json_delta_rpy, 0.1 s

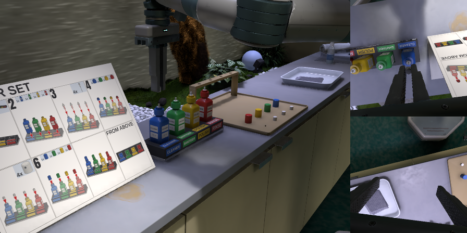R 481 -260 309, 0 0 -100, 14 99 0, 128. L 465 663 200, 0 0 -100, -24 97 0, 13. Base. Camera -354 1265 458, 74 -60 -32, -63 -78 1

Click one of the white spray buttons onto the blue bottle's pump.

{"left": {"position": {"x": 0.2, "y": -0.1, "z": -4.5}, "grip": 0.00}}
